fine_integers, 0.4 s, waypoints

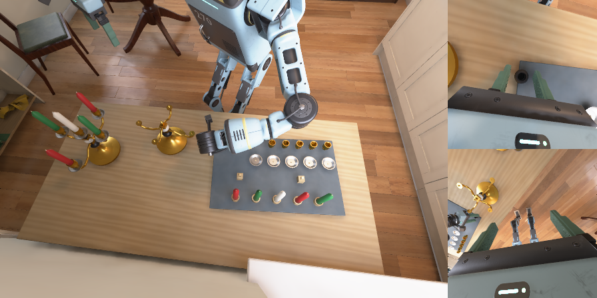R 490 -93 404, 0 0 -100, 0 -100 0, 110. L 398 286 33, -40 -29 -87, -58 82 0, 46. Base. Camera 659 614 837, -29 -31 -91, -69 72 -3
48956,-9294,40448,-31395,-6,-24,11000,39760,28552,3288,7989,-25152,2124,4642,0,0,0

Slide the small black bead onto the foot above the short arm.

48951,-9302,40431,-31396,-6,-23,11000,39755,28554,2631,7990,-25173,2132,4642,4,-2,-1
